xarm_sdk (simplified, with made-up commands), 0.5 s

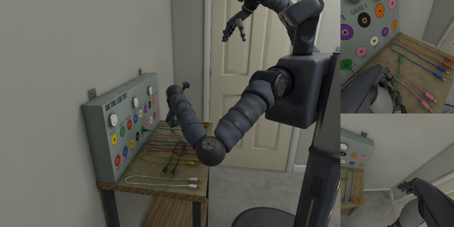R 374 1 1340, 0 0 -100, 100 0 0, 96, tips 15 -12 123, 21 106 124, 4 106 125, -13 107 122, -28 104 102. L 412 328 953, -25 -46 -85, -94 -8 32, 12, tips 18 -28 107, 17 -66 108, 6 -44 74, -10 -40 66, -21 -39 59. Base. Camera -278 963 1369, 73 -59 -35, -64 -77 -5
right.set_servo_cartesian([373.5, 1.4, 1340.5, -180.0, 0.0, 90.0])
right.set_gripper_position(850)
right.move_thumb(14.9, -12.0, 123.1)
right.move_index(21.1, 105.6, 124.2)
right.move_middle(3.9, 106.3, 125.3)
right.move_ring(-12.6, 106.7, 121.6)
right.move_little(-28.2, 104.4, 102.2)
left.set_servo_cartesian([411.6, 327.9, 952.7, 159.5, -24.5, -76.6])
left.set_gripper_position(102)
left.move_thumb(17.8, -28.3, 106.6)
left.move_index(17.4, -66.0, 107.7)
left.move_middle(6.3, -43.6, 74.2)
left.move_ring(-10.1, -40.4, 65.9)
left.move_little(-21.4, -39.1, 59.4)
base.move(0.0, 0.0, 0.0)

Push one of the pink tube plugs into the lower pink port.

right.set_servo_cartesian([373.6, 1.5, 1340.5, -180.0, 0.0, 90.0])
left.set_servo_cartesian([390.7, 287.4, 940.6, 171.8, -26.2, -120.1])
left.set_gripper_position(103)
left.move_thumb(17.5, -27.5, 106.6)
left.move_index(17.3, -65.7, 107.8)
left.move_middle(6.3, -43.4, 74.0)
left.move_ring(-10.1, -40.5, 65.8)
left.move_little(-21.1, -39.0, 59.4)
